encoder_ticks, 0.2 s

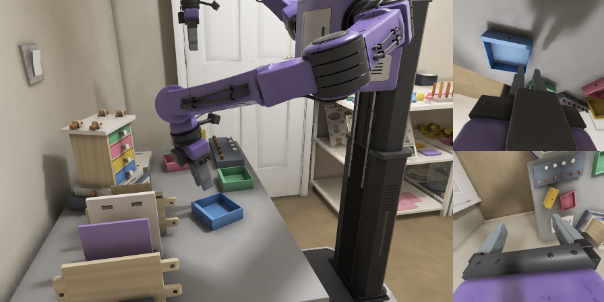R joints 151 53 40 105 -25 -104 69, 469 -288 368, 0 0 -100, 0 100 0, 94. L joints 74 49 87 89 64 97 -144, 486 226 74, -24 -12 -96, 45 -89 0, 20. Torso joints 791. Base. Camera 520 936 428, -12 -92 -36, -99 14 -3
3762,2648,2508,3244,1762,860,2832,94,2891,2600,3039,3057,2781,3154,408,20,791,0,0,2048

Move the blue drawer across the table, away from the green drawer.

3763,2648,2508,3245,1762,860,2832,94,2887,2599,3037,3054,2780,3148,406,20,791,0,0,2048
